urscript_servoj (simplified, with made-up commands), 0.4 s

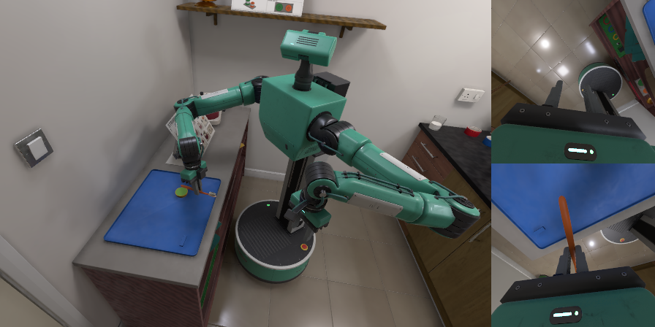R joints 76 19 -80 96 -98 87 -46, 554 26 177, -3 18 -98, -86 -51 -6, 11. L joints -7 90 22 127 99 -102 37, 391 447 313, 0 0 -100, 0 -100 0, 42. Torso joints 659. Base. Camera 783 695 900, -44 -64 -63, -85 52 7
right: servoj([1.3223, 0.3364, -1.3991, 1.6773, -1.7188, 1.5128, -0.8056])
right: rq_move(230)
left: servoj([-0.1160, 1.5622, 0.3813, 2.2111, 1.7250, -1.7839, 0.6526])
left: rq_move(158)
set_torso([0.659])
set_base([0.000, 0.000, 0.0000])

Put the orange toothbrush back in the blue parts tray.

right: servoj([1.3227, 0.2960, -1.5130, 1.6323, -1.7610, 1.4673, -1.6267])
right: rq_move(255)
left: servoj([-0.1175, 1.5657, 0.3801, 2.2116, 1.7264, -1.7798, 0.6530])
